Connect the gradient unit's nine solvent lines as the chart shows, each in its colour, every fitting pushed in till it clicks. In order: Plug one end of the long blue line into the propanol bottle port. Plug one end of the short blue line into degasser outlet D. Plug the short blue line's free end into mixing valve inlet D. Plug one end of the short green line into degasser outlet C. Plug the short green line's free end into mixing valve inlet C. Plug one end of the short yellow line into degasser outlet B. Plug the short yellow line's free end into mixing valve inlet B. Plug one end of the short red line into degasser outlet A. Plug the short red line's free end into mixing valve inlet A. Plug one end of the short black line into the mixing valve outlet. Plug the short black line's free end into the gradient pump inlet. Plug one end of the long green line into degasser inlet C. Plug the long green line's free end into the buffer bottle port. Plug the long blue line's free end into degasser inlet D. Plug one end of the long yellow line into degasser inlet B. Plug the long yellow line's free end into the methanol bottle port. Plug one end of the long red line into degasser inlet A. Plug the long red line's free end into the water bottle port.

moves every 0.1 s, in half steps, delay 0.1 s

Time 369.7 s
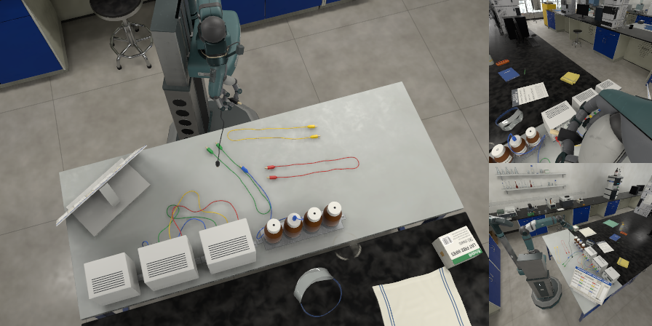C566 R482842456556580478440521423002t518534606i520557608m506546562e456814578

hold
hold
hold
hold
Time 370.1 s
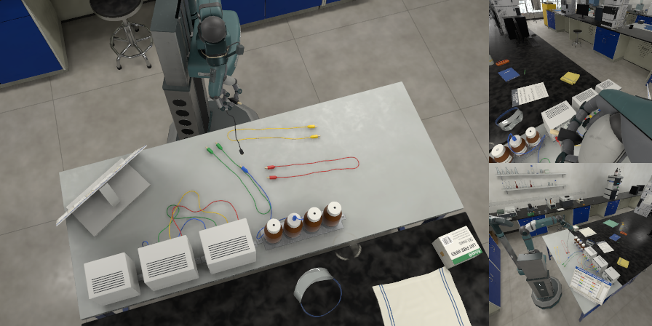C566 R482842456556580478440521423002t518534606i520557608m506546562e456814578

hold
hold
hold
hold
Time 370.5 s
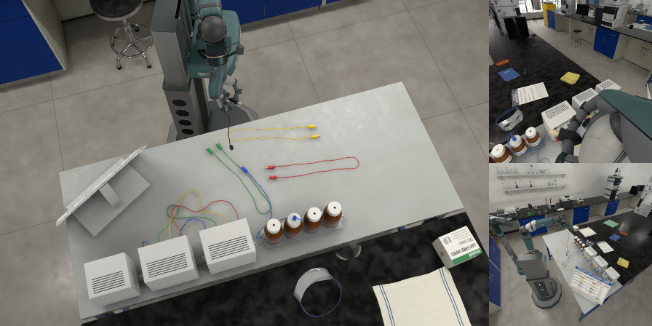C566 R482842456556580478440521423002t518534606i520557608m506546562e456814578

hold
hold
hold
hold
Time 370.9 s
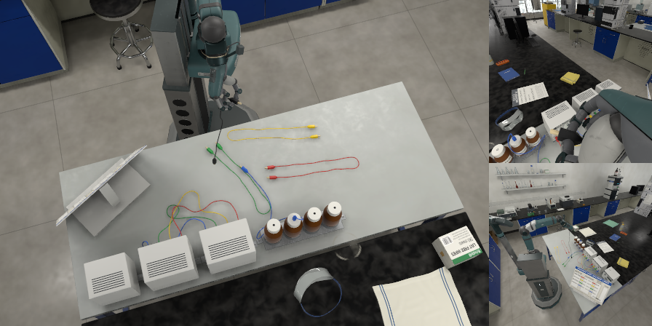C566 R482842456556580478440521423002t518534606i520557608m506546562e456814578

hold
hold
hold
hold
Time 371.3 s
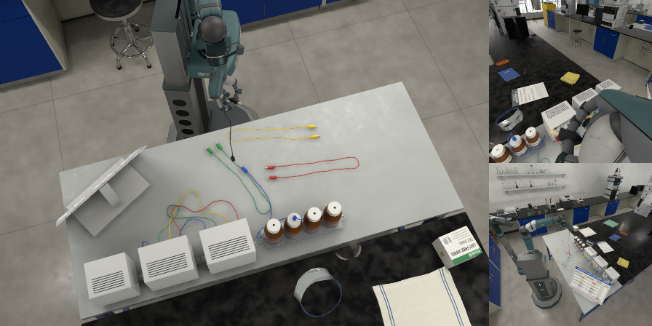C566 R482842456556580478440521423002t518534606i520557608m506546562e456814578

hold
hold
hold
hold
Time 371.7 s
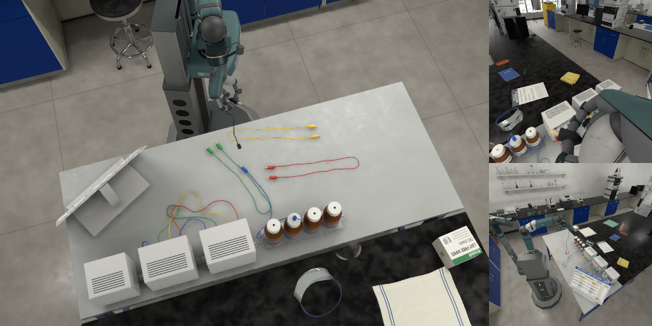C566 R482842456556580478440521423002t518534606i520557608m506546562e456814578

hold
hold
hold
hold
